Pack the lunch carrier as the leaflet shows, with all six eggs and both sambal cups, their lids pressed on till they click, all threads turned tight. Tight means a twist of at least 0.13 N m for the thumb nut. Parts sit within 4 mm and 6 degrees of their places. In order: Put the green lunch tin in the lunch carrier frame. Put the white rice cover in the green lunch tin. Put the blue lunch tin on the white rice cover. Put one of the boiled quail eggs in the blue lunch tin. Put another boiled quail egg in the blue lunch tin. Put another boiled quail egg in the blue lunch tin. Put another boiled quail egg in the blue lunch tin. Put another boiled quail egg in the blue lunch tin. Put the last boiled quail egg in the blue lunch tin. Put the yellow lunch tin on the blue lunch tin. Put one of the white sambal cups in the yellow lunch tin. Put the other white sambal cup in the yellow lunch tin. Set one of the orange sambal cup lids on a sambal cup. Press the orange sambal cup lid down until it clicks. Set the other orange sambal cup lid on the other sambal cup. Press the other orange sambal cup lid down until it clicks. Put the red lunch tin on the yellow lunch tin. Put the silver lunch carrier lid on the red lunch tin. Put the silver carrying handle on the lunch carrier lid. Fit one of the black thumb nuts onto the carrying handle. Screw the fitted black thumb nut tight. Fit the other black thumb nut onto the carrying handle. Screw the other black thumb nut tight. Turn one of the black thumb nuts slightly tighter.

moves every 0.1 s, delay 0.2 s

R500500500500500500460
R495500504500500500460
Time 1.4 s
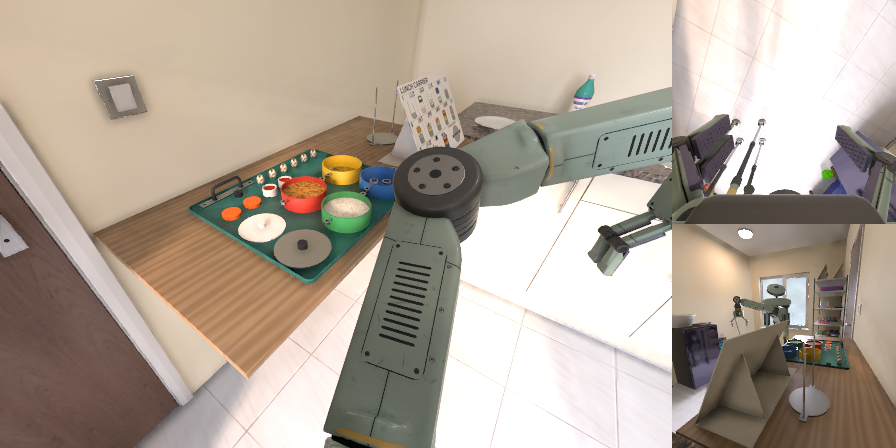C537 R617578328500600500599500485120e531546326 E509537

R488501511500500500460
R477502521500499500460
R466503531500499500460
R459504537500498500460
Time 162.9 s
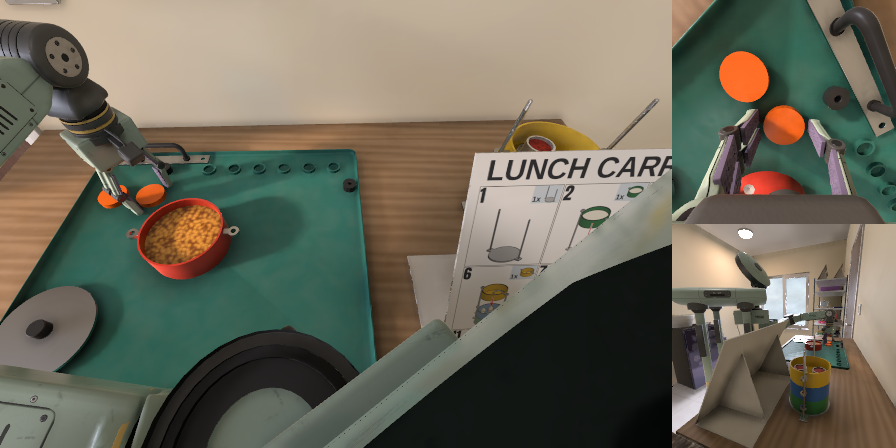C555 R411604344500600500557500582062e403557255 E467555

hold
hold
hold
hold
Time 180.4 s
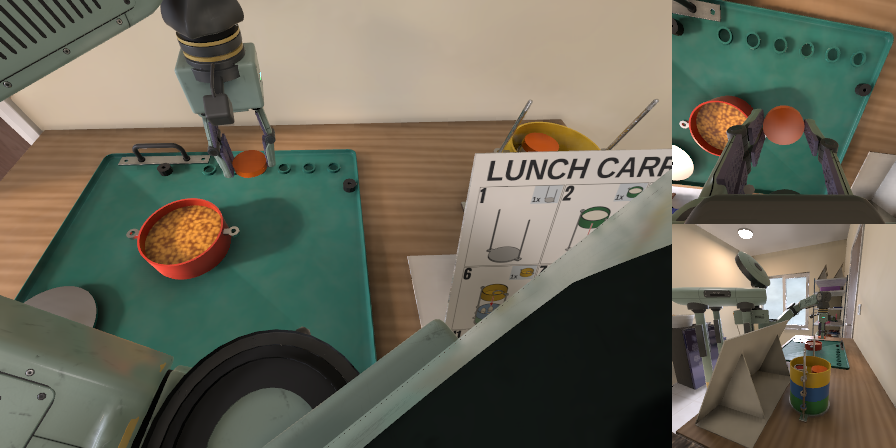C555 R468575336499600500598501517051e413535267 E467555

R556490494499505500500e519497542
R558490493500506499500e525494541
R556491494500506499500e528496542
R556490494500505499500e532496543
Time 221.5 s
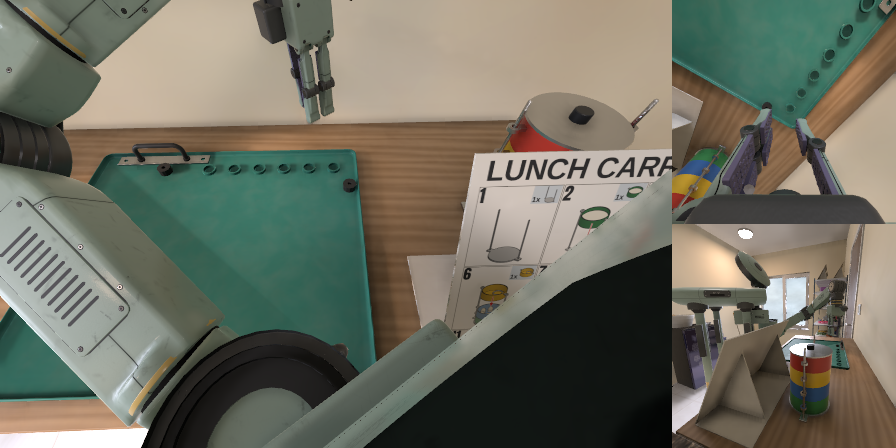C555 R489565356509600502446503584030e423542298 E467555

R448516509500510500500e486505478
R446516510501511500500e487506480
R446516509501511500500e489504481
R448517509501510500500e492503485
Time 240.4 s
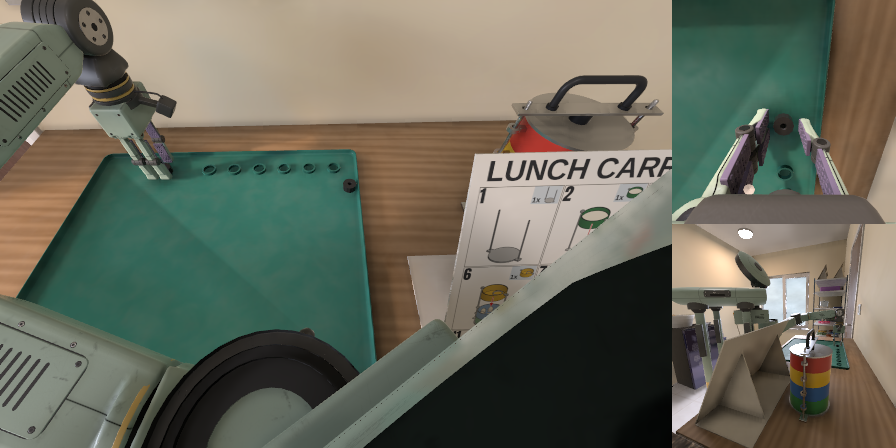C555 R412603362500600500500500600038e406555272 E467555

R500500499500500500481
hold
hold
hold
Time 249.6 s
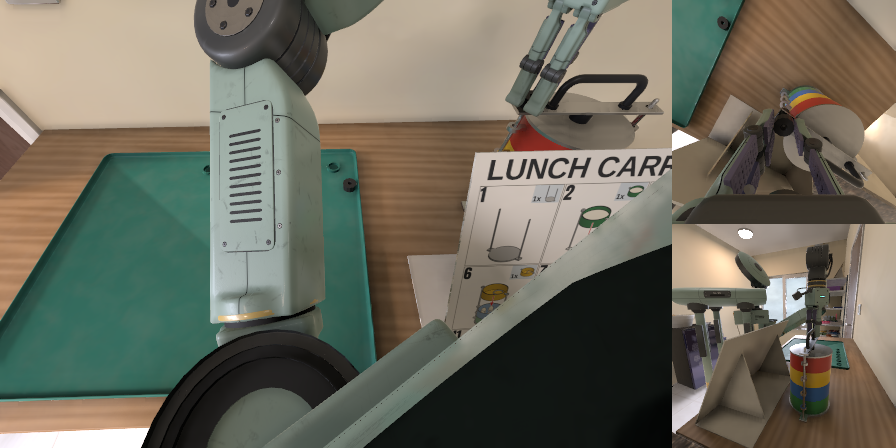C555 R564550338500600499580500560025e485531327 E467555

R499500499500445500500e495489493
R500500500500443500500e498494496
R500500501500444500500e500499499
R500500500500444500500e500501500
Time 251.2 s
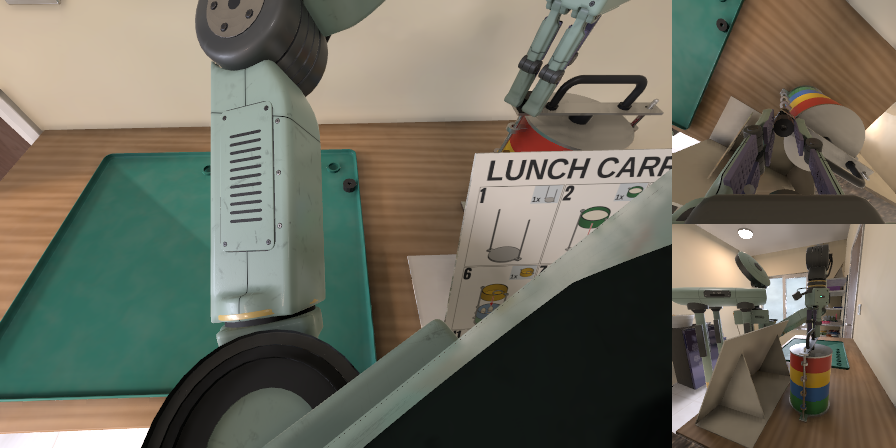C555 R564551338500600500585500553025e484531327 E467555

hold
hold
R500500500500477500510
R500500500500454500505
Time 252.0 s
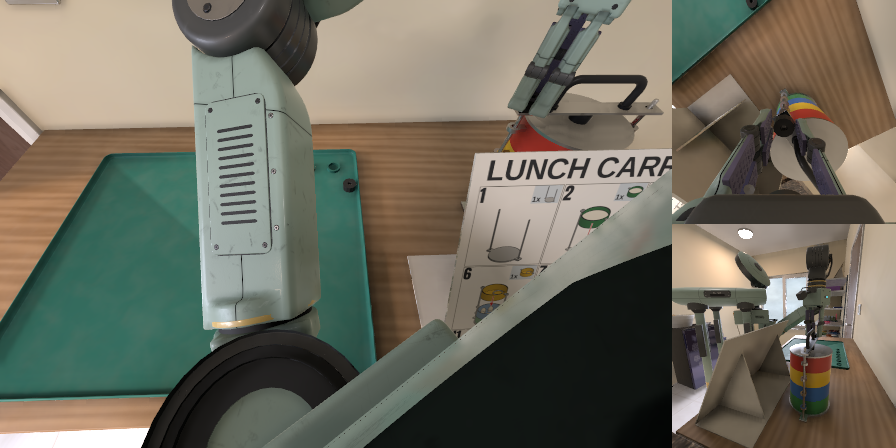C555 R564551338500600500543500590030e483527324 E467555

R500500500500445500500e499500500
R500500500500452500490e499501500
R500500500500489500500
R500500500500530500500
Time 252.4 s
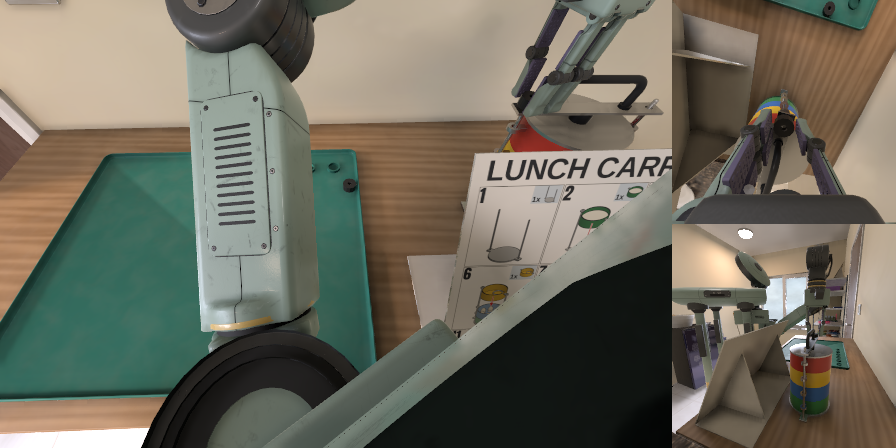C555 R564551338500600500464500593030e482525323 E467555

R501500500500552500500
R500500500500557500500e507515510
R500500500500558500500e503508505
R500500499500556500500e501501501
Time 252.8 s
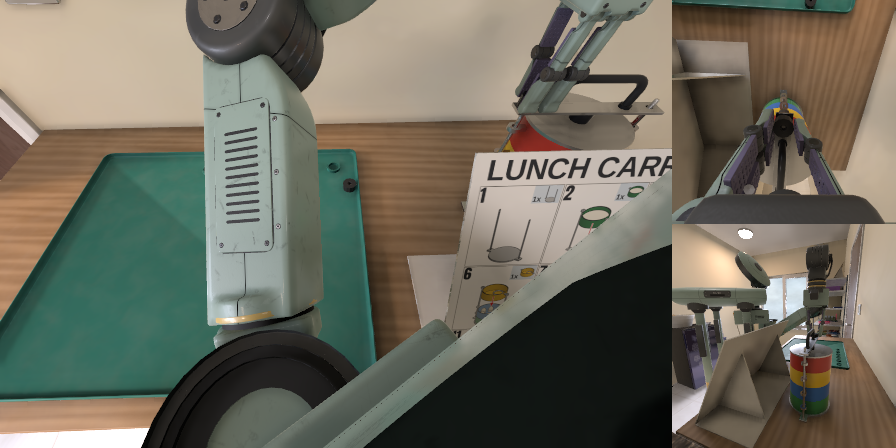C555 R564551338500600500505500600025e484529326 E467555

R500500499499557500500e500499499
R500500499499550500510e500498499
R500500499500512500506
R500500500500469500500
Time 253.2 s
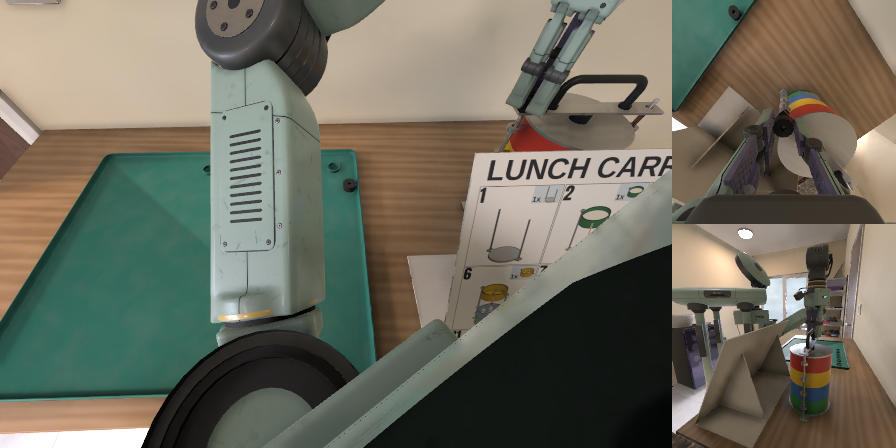C555 R564551338500600500576500565025e484531327 E467555

R500499501500447500500
R500499500500444500500e496489492
R500500500500443500500e497495496
R499500500500444500500e498499499
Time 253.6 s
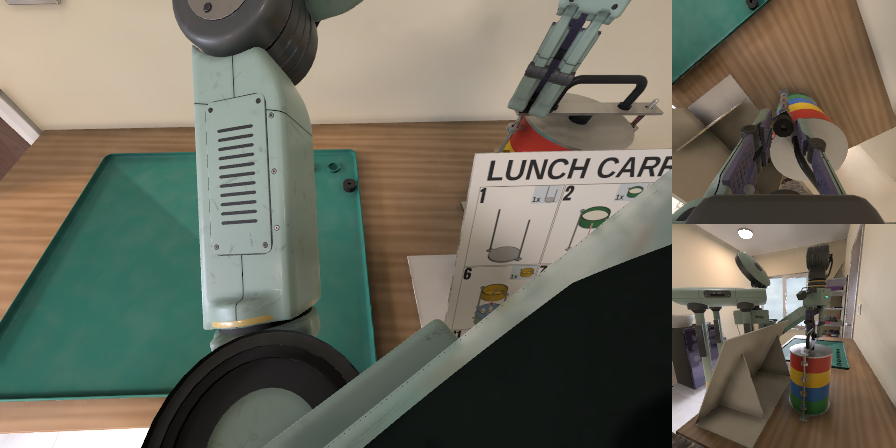C555 R564551338500600500543500590031e483527324 E467555

R499500500500444500500e499501500
R500500500500452500489e500501501
R501500500500488500500
R501500500500530500500
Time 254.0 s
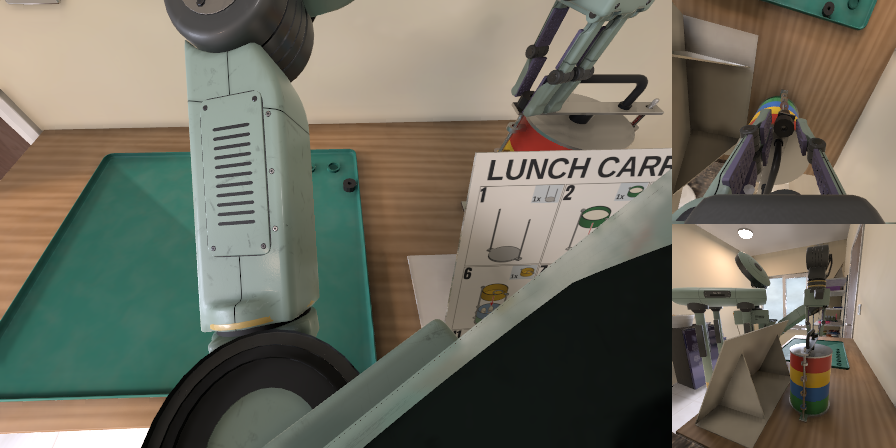C555 R564550338500600500465500594031e482525323 E467555

R500501500500552500500
R500501500500557500500e506515509
R500501500500557500500e503507504
R500501500500557500500e501502501
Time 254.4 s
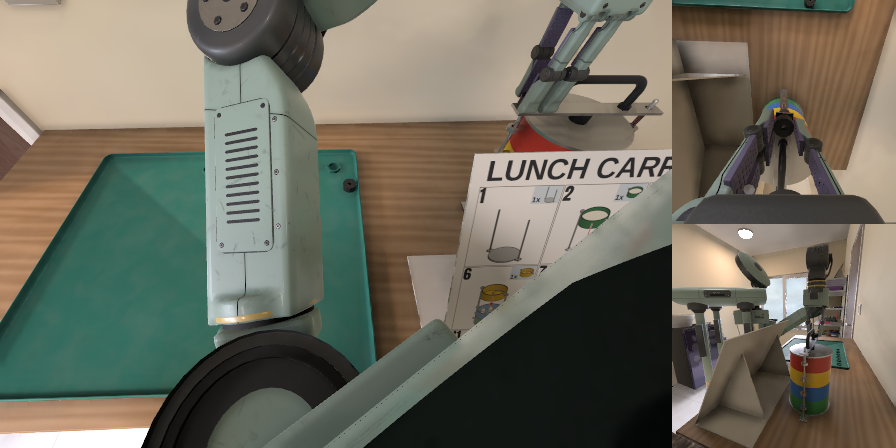C555 R564551338500600500505500600025e484530326 E467555

R500501500500557500500e500500500
R500501500500549500510e500498499
R500501500500511500506
R500500500500469500500
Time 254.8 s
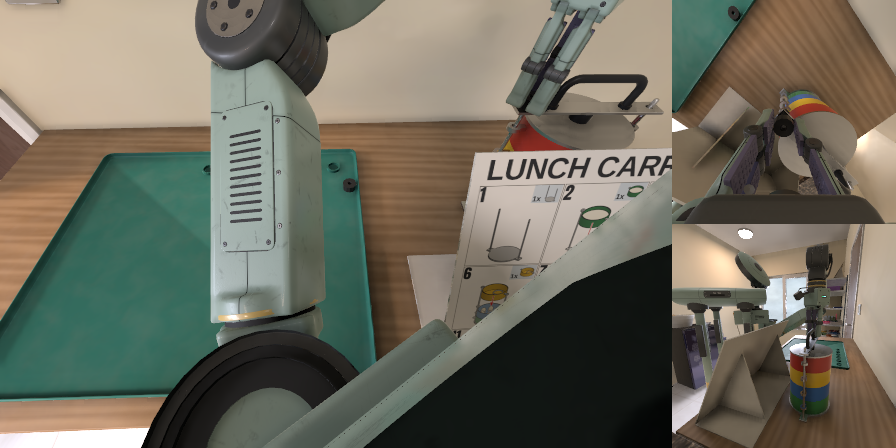C555 R564550338500600500576500565025e485531327 E467555

R500499500500448500500
R500499500500443500500e496489493
R500500500500443500500e497495497
R500500500500443500500e498499499
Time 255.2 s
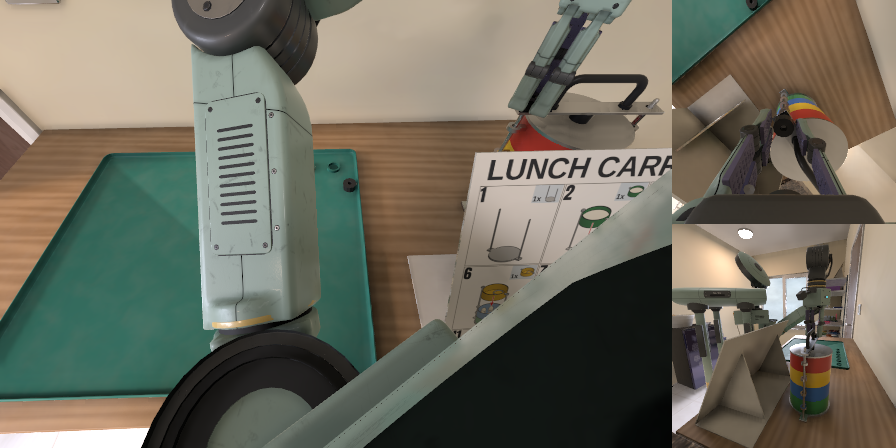C555 R564550338500600500552500585031e483526324 E467555

R499500500500444500500e499501500
R500500500500451499489e499502501
R500500500500490500500
R500500500500530500500
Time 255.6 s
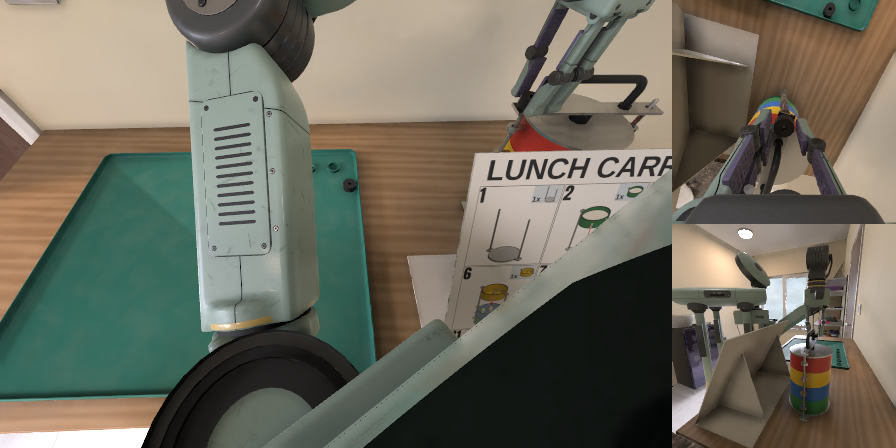C555 R564551338500600500473500596031e482525323 E467555

R500500500500552500500
R500500500500557500500e506514509
R500500500500556500500e504506504
R501500500500556500500e501502501
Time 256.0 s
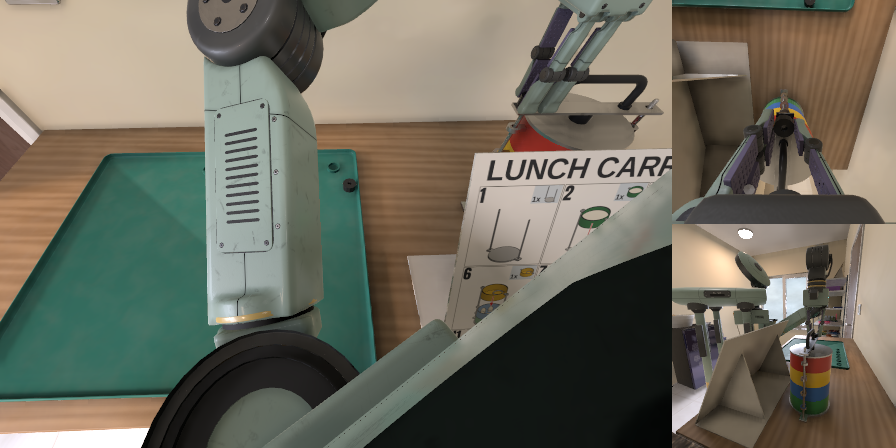C555 R564551338500600500505500600025e484530326 E467555

R501500500500556500500e501499500
R501500500500553500500e500499499
R500500500500534500500
hold
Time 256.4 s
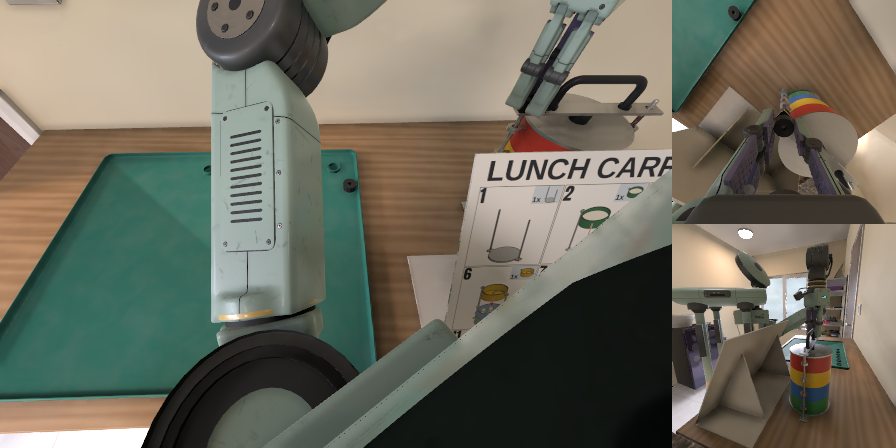C555 R564551338500600500577500564025e485532327 E467555

R500500500500502500500
hold
R501500500500496500510
R501500500500477500506
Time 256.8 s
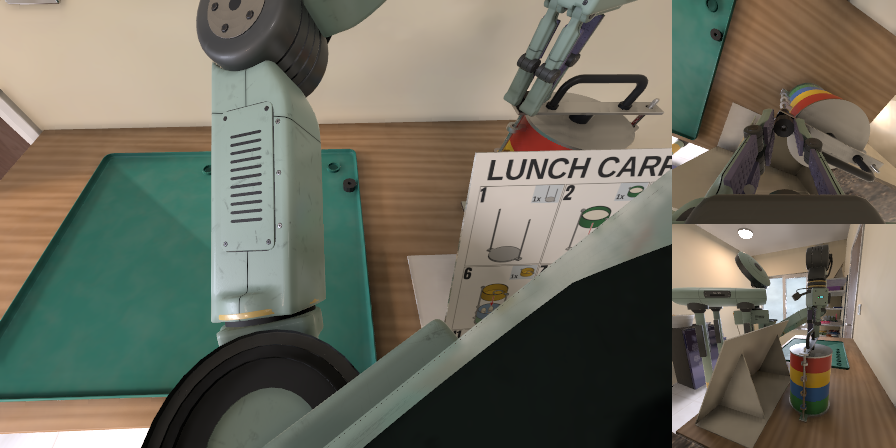C555 R564551338500600500588500548025e485532327 E467555

R500500500500456500500
R499499500500447500500
R499500500500444500500e495489493
R500500500500443500500e497495496
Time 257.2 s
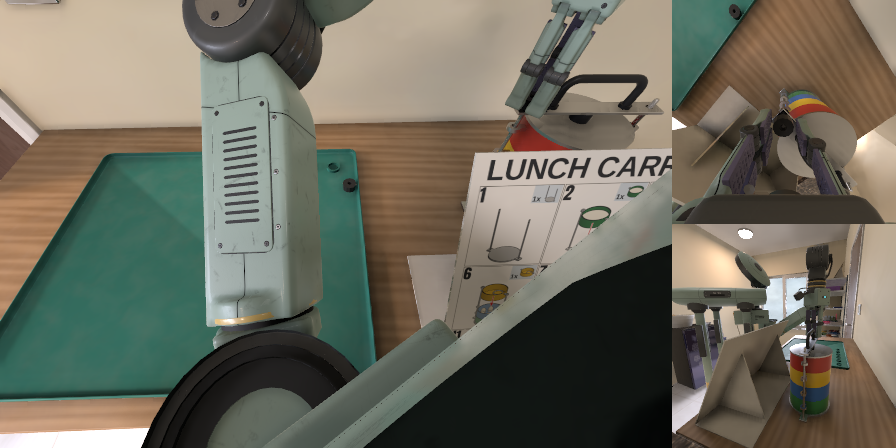C555 R564551338500600500568500573031e483529325 E467555

R500500501500444500500e499499499
R500500500500443500500e499501500
R500500500500452500489e499501501
R500500500500489500500
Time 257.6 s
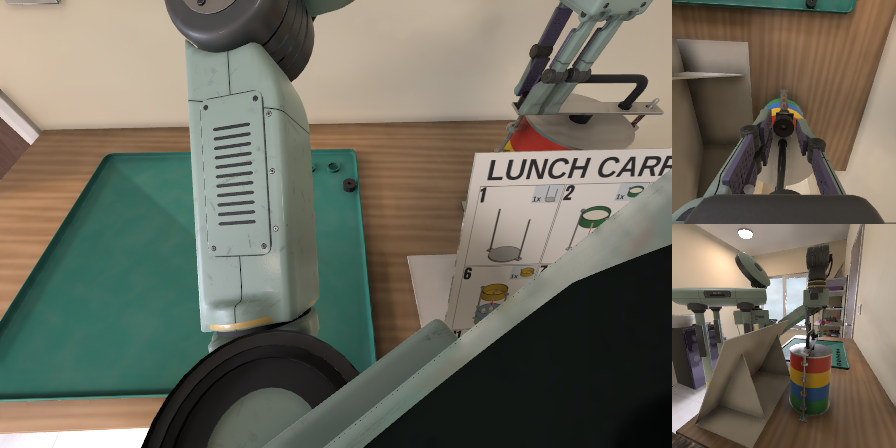C555 R564551338500600500483500599031e482525323 E467555

R500500500500530500500
R500500500500552500500
R500500500500557500500e506515509
R500500500500556500500e503507504
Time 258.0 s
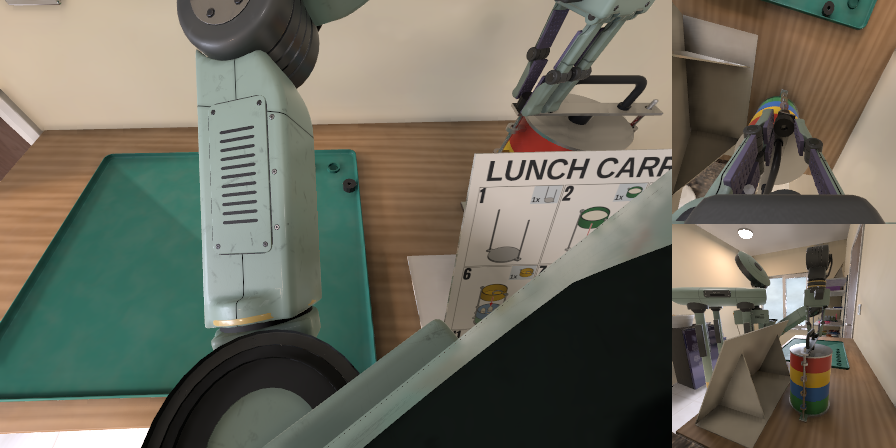C555 R564551338500600500484500599025e483528325 E467555

R500500500500557500500e501502501
R500500500500556500500e500500500
R500500500500548500510e500498499
R500500500500511500506
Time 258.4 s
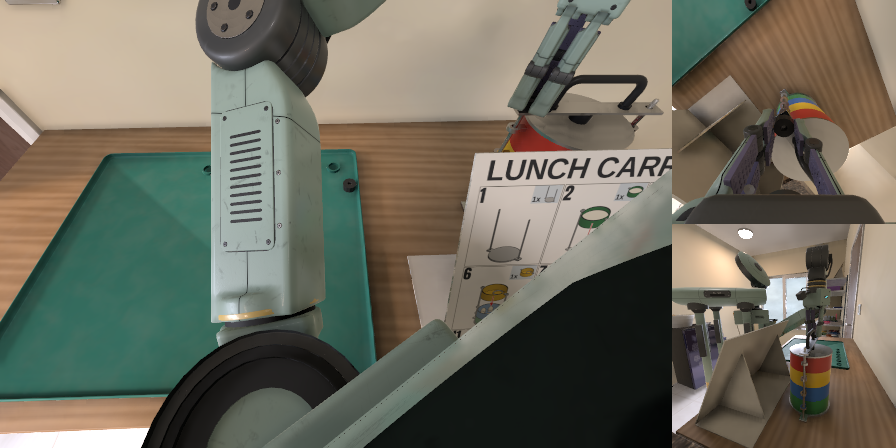C555 R564551338500600500562500579025e484532327 E467555

R500500500500470500500
R500500500500449500500
R500500500500444500500e495486490
R500500500500444500500e497494495
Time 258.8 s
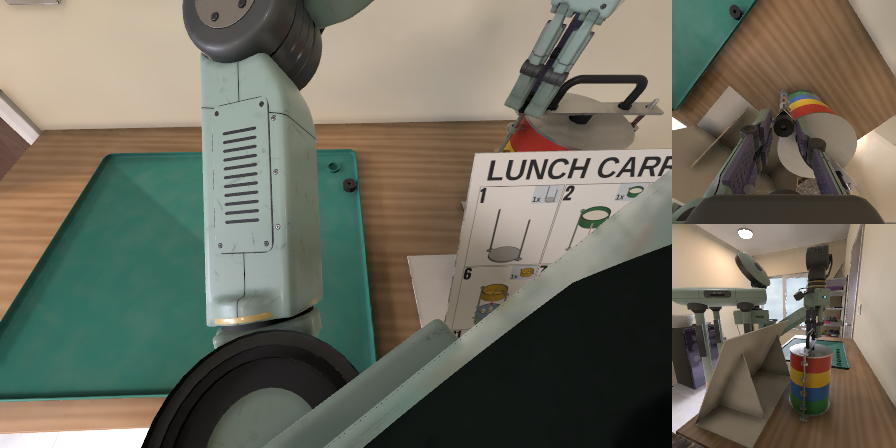C555 R564551338500600500568500573031e483529325 E467555

R500500501500444499500e499500500
R500500500500443499500e499502502
R500500500500451500489e500501501
R500500500500490500500
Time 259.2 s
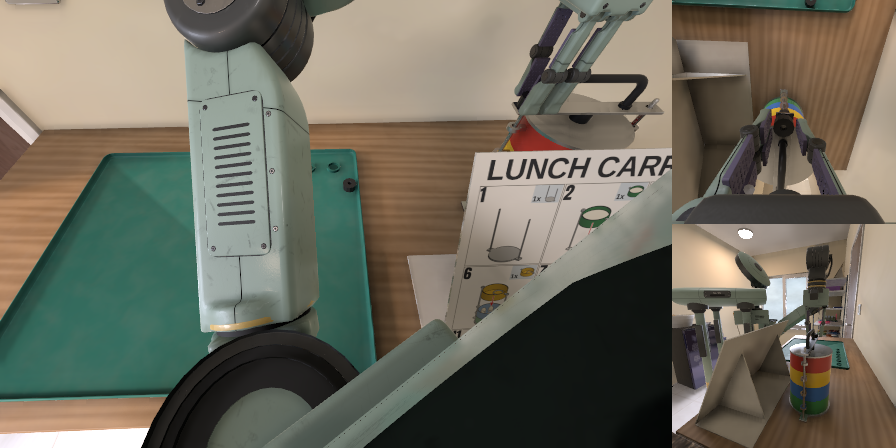C555 R564551338501600500483500599031e482525323 E467555

R500500500500530500500
R500500500500551500500
R500500499500556500500e507514509
R500500499500557500500e504507505
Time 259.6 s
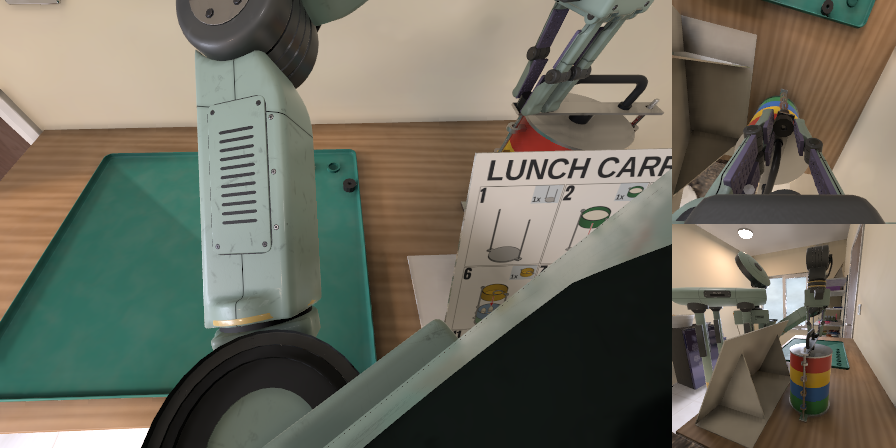C555 R564551338501600500475500597025e483528325 E467555

R500500499500556500500e502501501
R500500499500556500500e501499500
R500500499500550500510e500498499
R500500500500511500506
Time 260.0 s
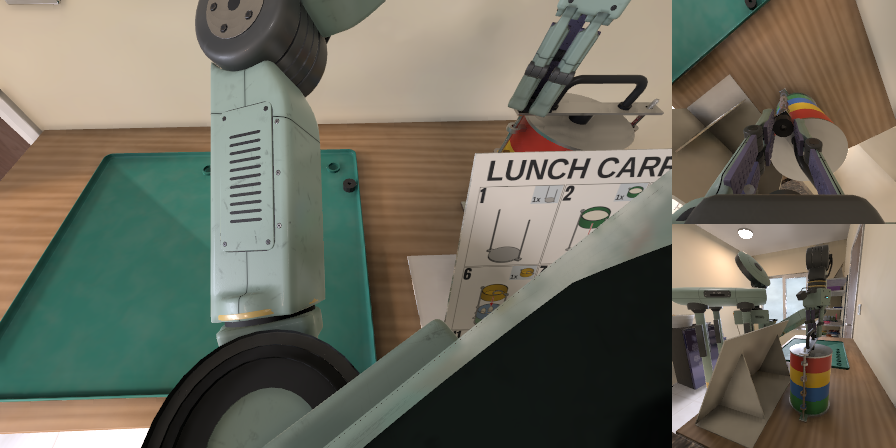C555 R564551338500600500561500579025e484531327 E467555

R500500500500469500500
R500499500500448500500
R499500500500444500500e495486490
R499500500500444500500e498494496
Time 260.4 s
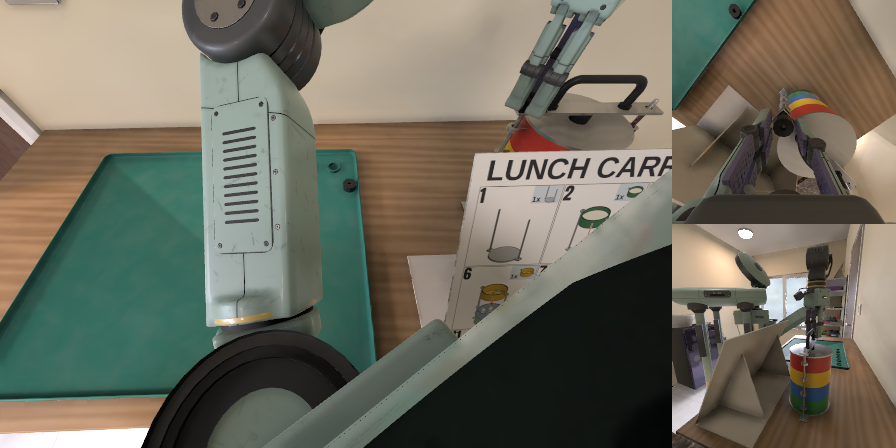C555 R564551338500600500561500580031e483529325 E467555

R500500501500444500500e499500500
R500500500500443500500e500502502
R500500500500452500489e500502501
R500500500500489500500
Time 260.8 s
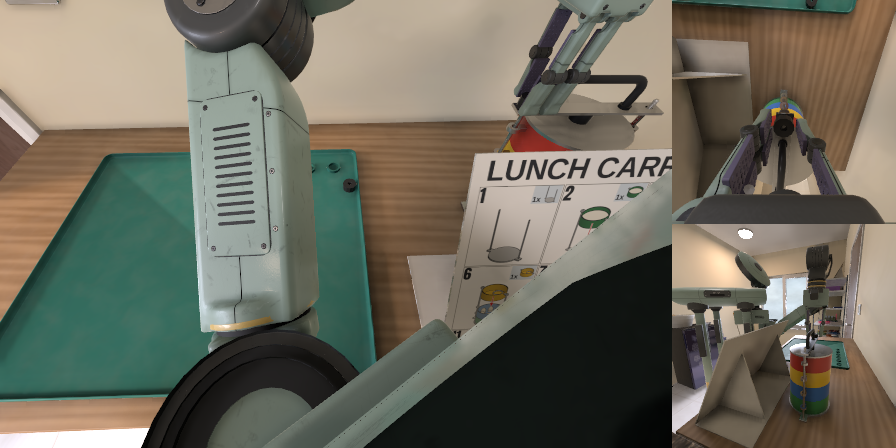C555 R564551338500600500483500599031e482525323 E467555

R500500500500531500500
R500500500500552500500
R500500500500556500500e506514509
R500500500499556500500e503507504
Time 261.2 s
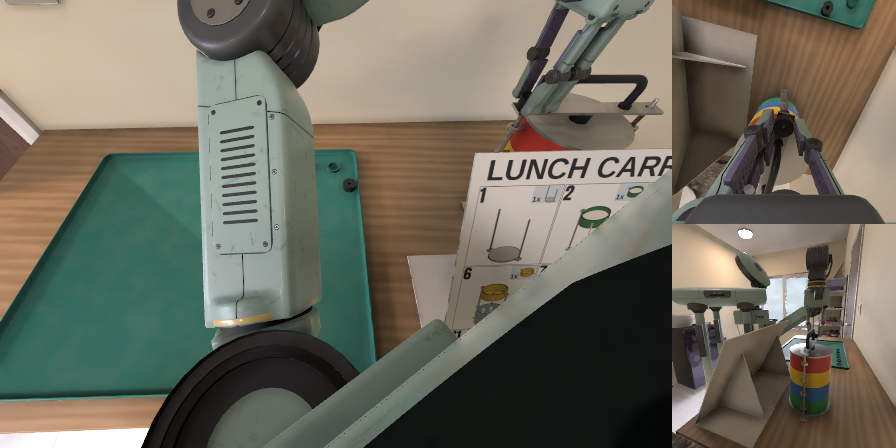C555 R564551338500600500485500599025e483528325 E467555

R500500500499557500500e501501501
R500500500500556500500e500499500
R500500500500552500500e499499499
R500500500500534500500
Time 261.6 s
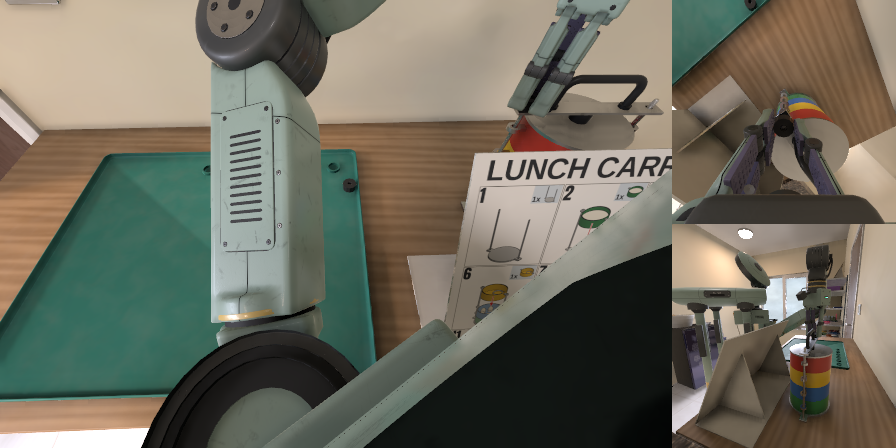C555 R564551338500600500554500584025e484532327 E467555

R500500500500513500500
hold
hold
R500500500500477500510
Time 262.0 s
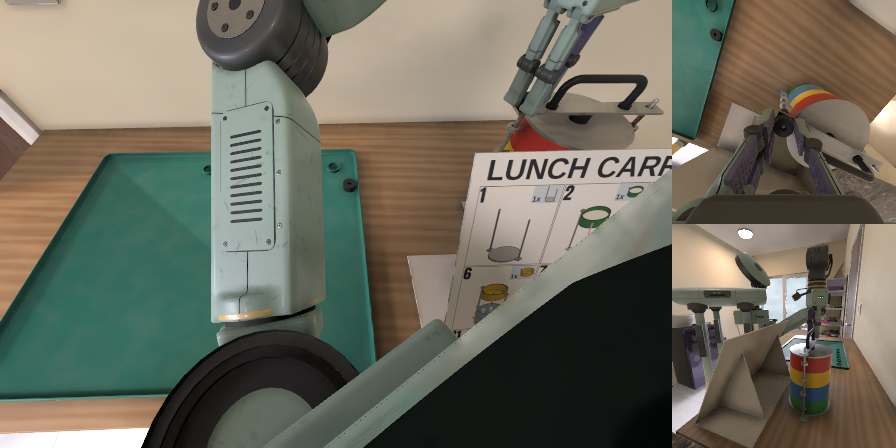C555 R564551338500600500588500548025e485532327 E467555

R500500500500454500506
R500500500500445500500
R500499500500444500500e495487491
R500499500500443500500e498495496
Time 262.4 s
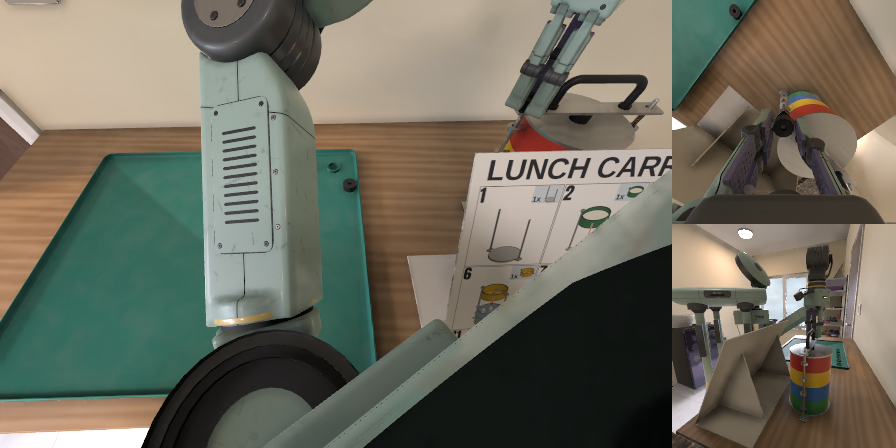C555 R564551338500600500568500573029e483529325 E467555

R500500500500443500500e499501500
R500501500500444500500e499502501
R500500500500452500489e499501501
R500500500500489500500
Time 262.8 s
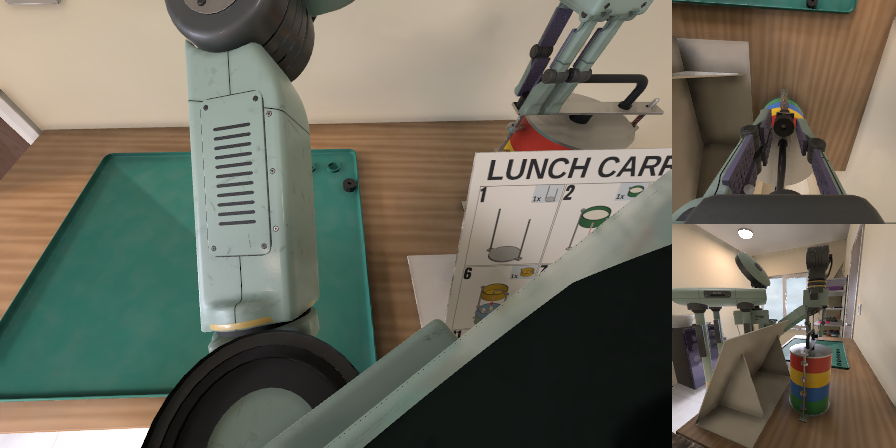C555 R564551338500600500483500599031e482525323 E467555

R500500500500530500500
R500500500500552500500
R500500500500556500500e506515509
R500500500500556500500e503507504
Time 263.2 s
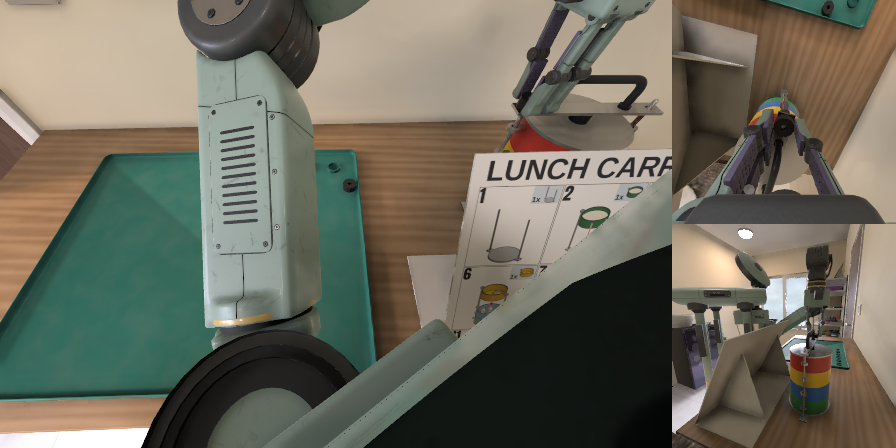C555 R564551338500600500484500599025e483528325 E467555

R500500500500557500500e501501501
R500500500500557500500e500499500
R500500500500550500510e500498499
R500500500500512500505
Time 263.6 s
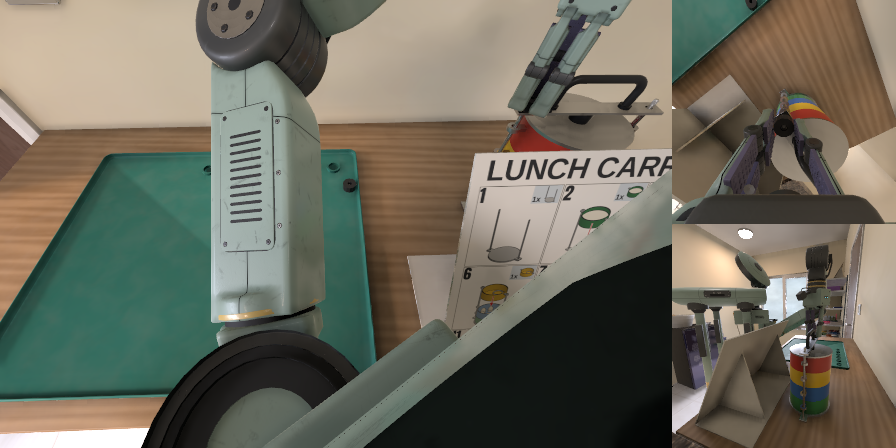C555 R564551338500600500561500579025e484532327 E467555

R500500500500469500500
R500500500500448500500
R500500500500443500500e495486490
R500500500500443500500e497494496
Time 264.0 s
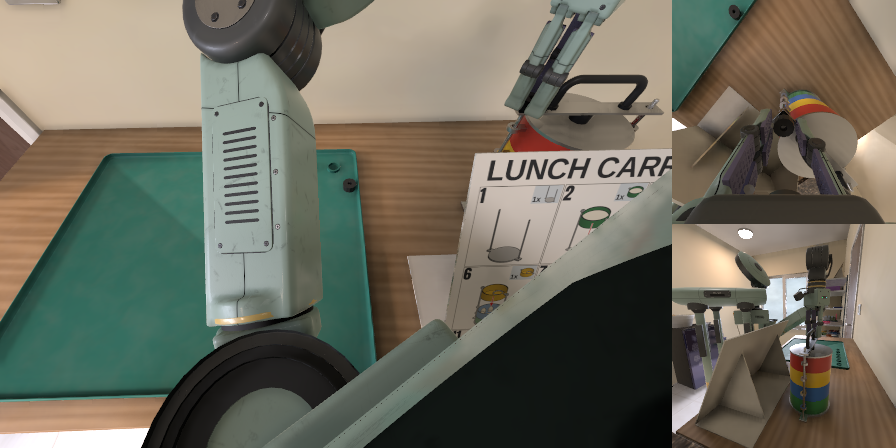C555 R564551338500600500561500579030e483529326 E467555

R500500501500445499500e499500500
R500500500500444499500e499502501
R500500500500451500490e500502501
R500499500500489500500
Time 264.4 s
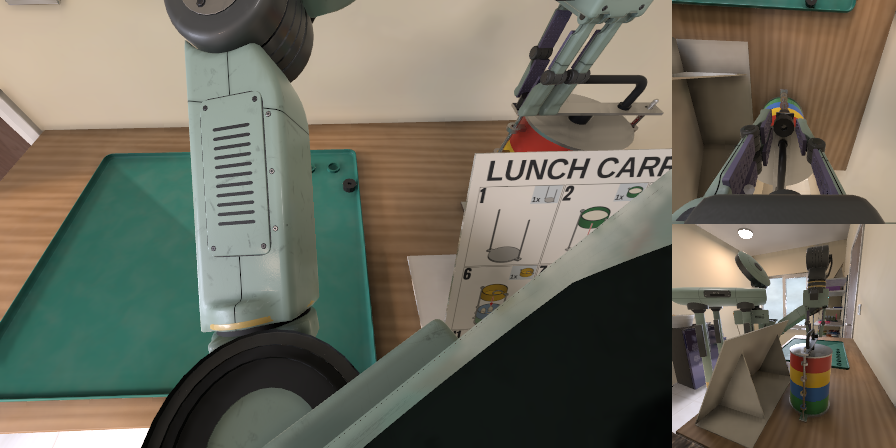C555 R564551338501600500483500599030e482525323 E467555

R500500500500530500500
R500500500500552500500
R501500500500557500500e507514509
R501500499500557500500e504507504
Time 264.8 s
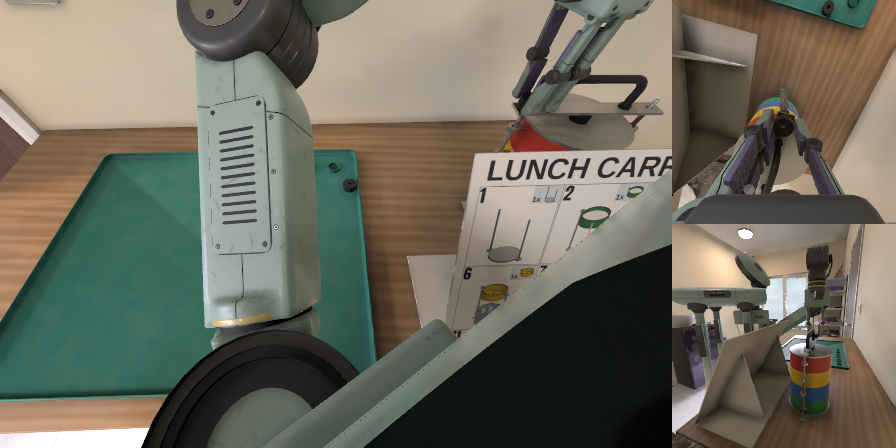C555 R564551338501600500484500599025e483528325 E467555

R501500499500556500500e501501501
R500500499500556500500e501499500
R500500499500549500510e500498499
R500500499500511500506
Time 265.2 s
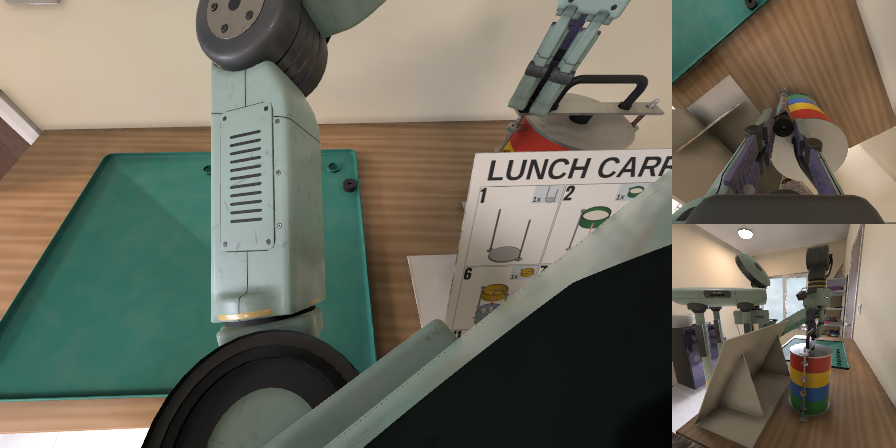C555 R564551338500600500553500585025e484532327 E467555

R500500500500470500500
R500500500500448500500
R500500500500443500500e495485490
R500500500500444500500e497494496
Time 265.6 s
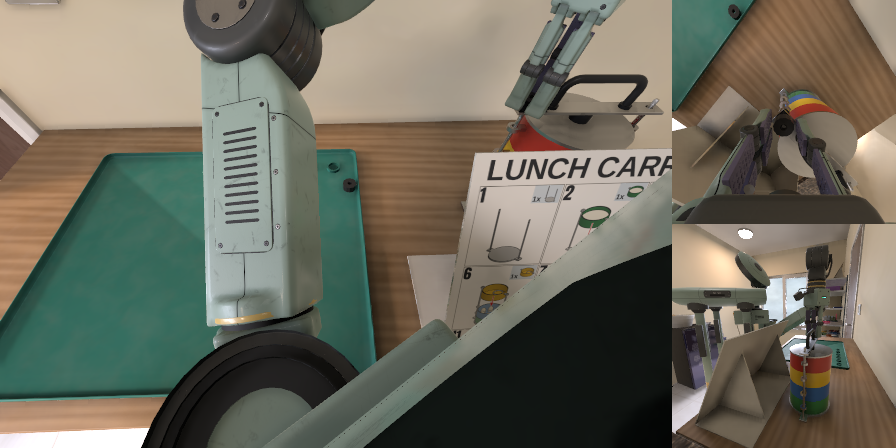C555 R564551338500600500569500573031e483529326 E467555

R499500501500444500500e499500500
R499500501500444500500e499503501
R500500500500451500489e499502501
R500500500500489500500
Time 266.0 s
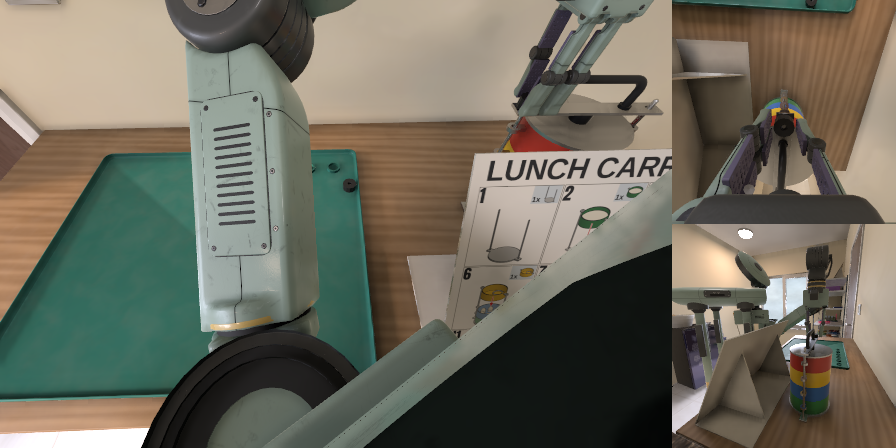C555 R564551338500600500493500600031e482525323 E467555

R500500500500531500500
R500500500500552500500
R500500500500557500500e506515509
R500500500500556500500e503507504
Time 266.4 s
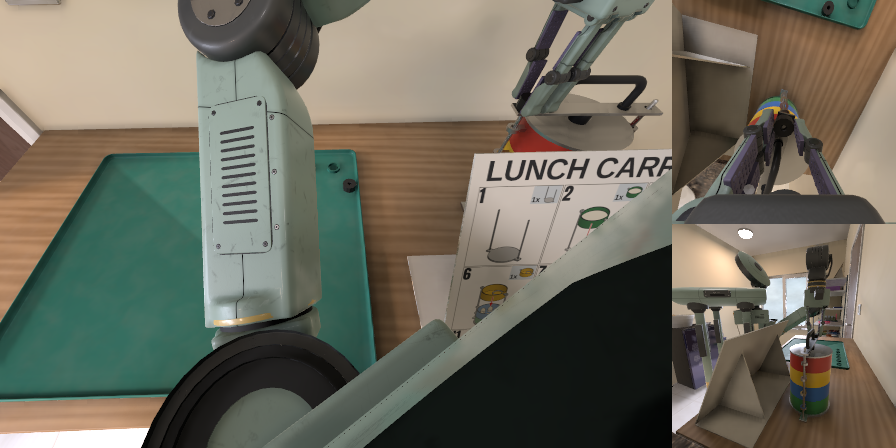C555 R564551338500600500485500599025e483528325 E467555

R500500500499557500500e500501500
R500500500500556500500e500499499
R500500500500553500500e501500500
R500500500500532500500
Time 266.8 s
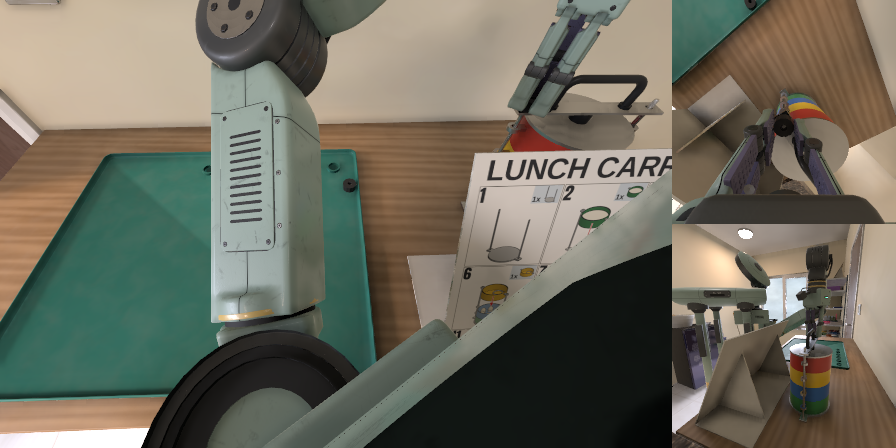C555 R564551338500600500562500578025e484532327 E467555

R500500500500513500500
hold
hold
R500500500500477500510
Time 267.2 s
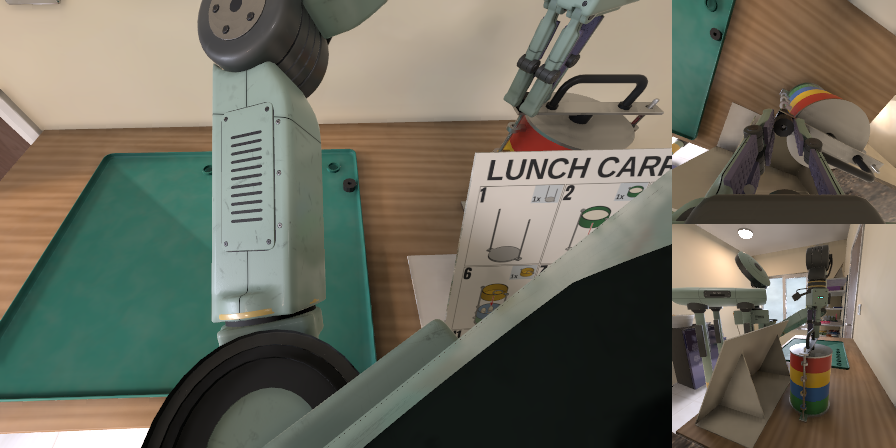C555 R564551338500600500588500548025e485532327 E467555

R500500500500454500506
R500500500500444500500
R500500500500444500500e495486490
R500500500500444500500e497491494
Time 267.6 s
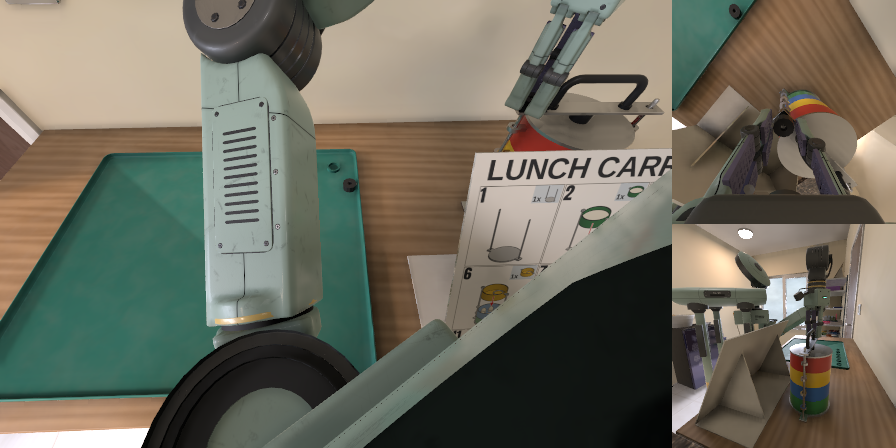C555 R564551338500600500568500573030e483529326 E467555

R500500500500443500500e499498499
R500500500500444500500e500503502
R500500500500451500489e500504502
R500500500500489500500
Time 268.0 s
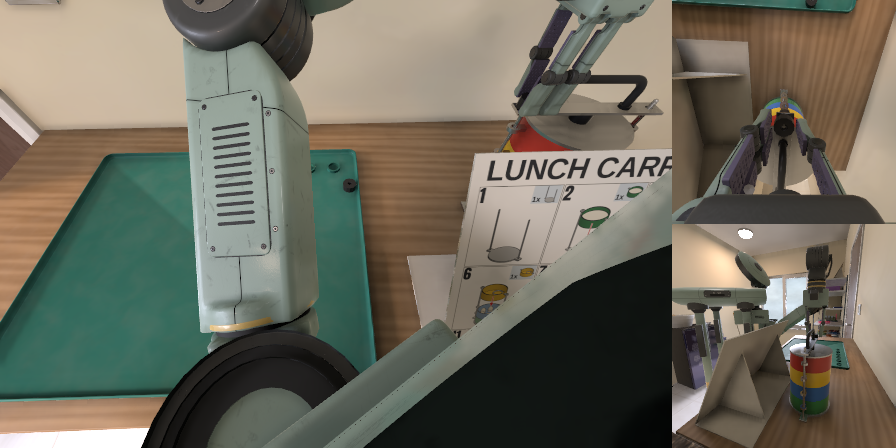C555 R564551338500600500493500600031e482525323 E467555

R500500500500531500500
R500500500500552500500
R500500500500556500500e506514509
R500500500500556500500e503507504
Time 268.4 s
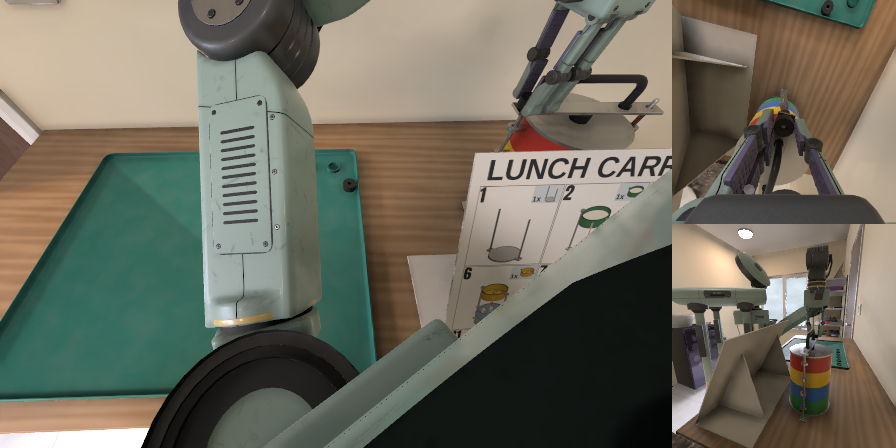C555 R564551338500600500485500599025e483528325 E467555

R500500500500557500500e501501501
R500500500500556500500e500499500
R500500500500549500510e500498499
R500500500500511500506
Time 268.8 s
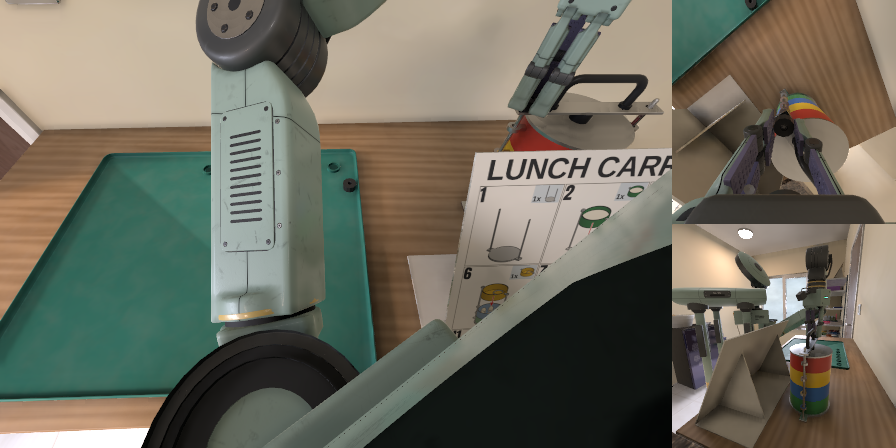C555 R564551338500600500562500578025e484532327 E467555

R500500500499469500500
R500499500500448500500
R500500500500443500500e495485490
R500500500500444500500e496491494
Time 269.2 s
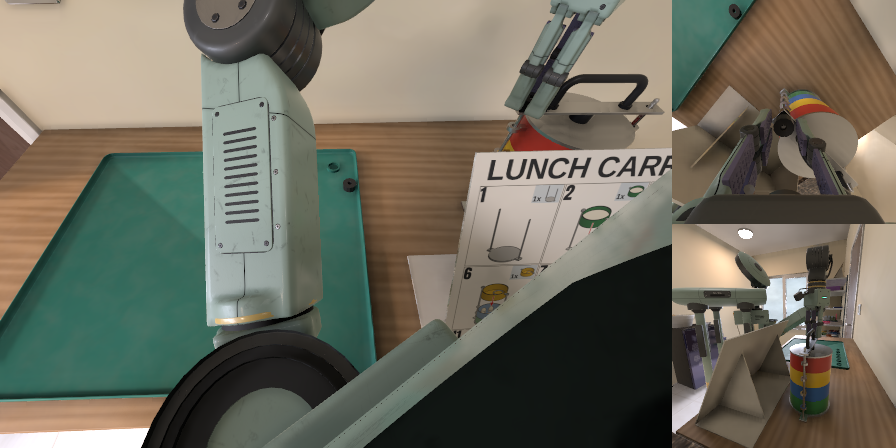C555 R564551338500600499561500580031e483529326 E467555

R500500501500445500500e498499499
R500500500500444500500e500503502
R500500500500451500489e500504502
R500500500500489500500
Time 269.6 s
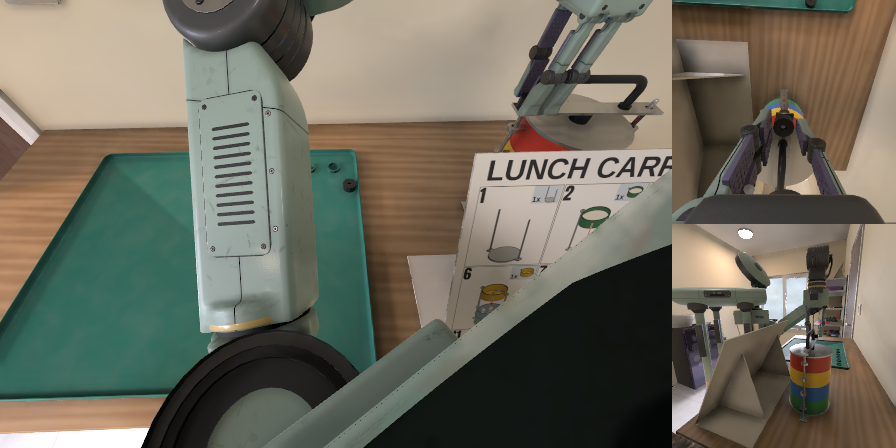C555 R564551338500600500483500599031e482525323 E467555

R500500500500530500500
R500500500500552500500
R501500499500557500500e506514509
R501500499500556500500e503507504
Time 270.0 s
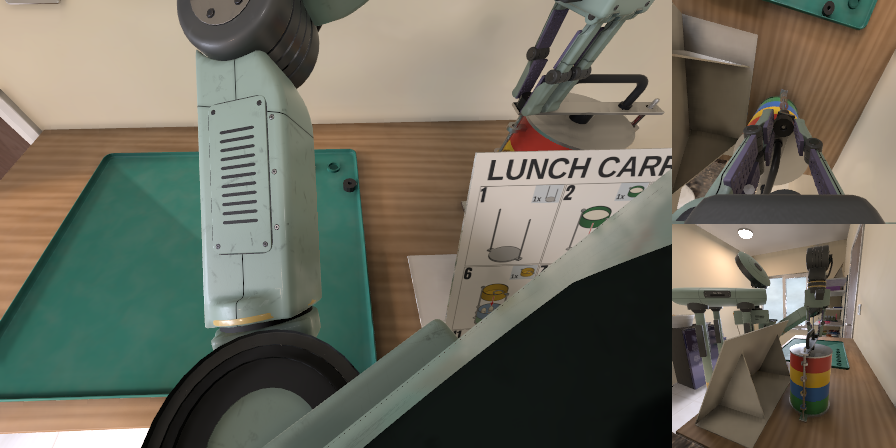C555 R564551338500600500485500599025e483528325 E467555

R500500499500557500500e501502501
R500500499500556500500e500500500
R500500499499550500510e499498499
R500500499499511500506
